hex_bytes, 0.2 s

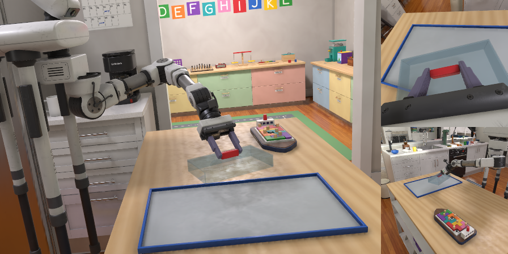R 81 384 1095, 31 64 -70, -91 0 -40, 60. Base. Camera 525, -2 26 97, 100 9 0

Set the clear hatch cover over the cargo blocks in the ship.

6FE5C66829307FE6FE8C7800800800
